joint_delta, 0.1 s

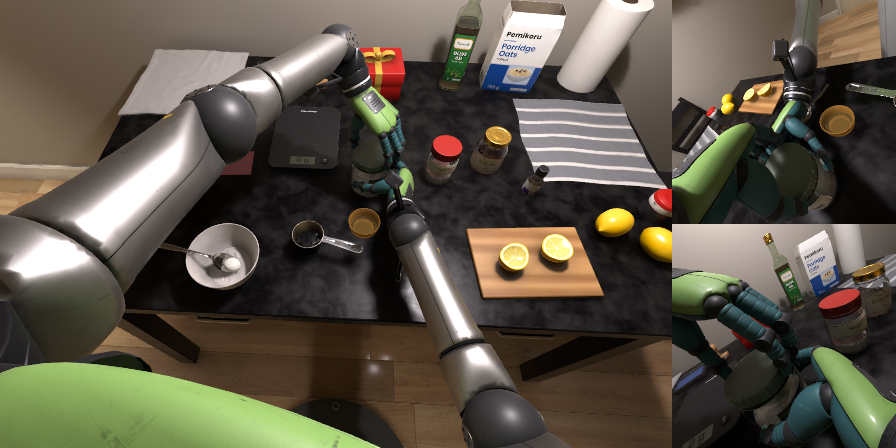R joints 24 -10 -35 57 -26 -15 107, 644 149 45, 37 82 -45, 91 -41 1, 77, tips 16 0 125, 23 91 126, 5 92 125, -10 43 56, -22 42 51. L joints 69 13 -66 24 101 -87 -104, 647 158 107, 0 -1 -100, 32 95 -1, 74, tips 17 -4 125, 21 -93 125, 4 -93 126, -13 -86 122, -28 -90 109. Camera 114 26 687, 49 20 -85, 37 -93 0

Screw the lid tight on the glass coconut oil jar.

R505507489499514502499498t500499500i500501500m500501500r500500500l500500500 L501497500493501494491488t500501500i500499500m500499500r500500500l500499500
